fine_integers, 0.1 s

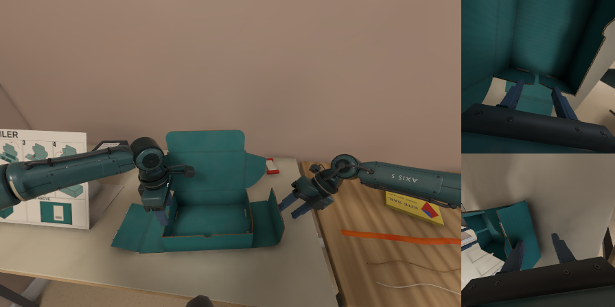R 440 -240 57, 6 57 -82, -8 -81 -58, 54. L 472 124 81, 0 -1 -100, -100 7 0, 57. Base. Camera 115 -13 526, 81 -12 -58, -14 -99 0
43989,-24004,5745,-25243,1226,-440,5354,47216,12365,8137,21400,-22977,124,5660,0,0,0

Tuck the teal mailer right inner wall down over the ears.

44384,-20988,6302,-24680,873,-1123,6454,47171,12409,7350,21366,-22944,42,5723,-4,-8,-3
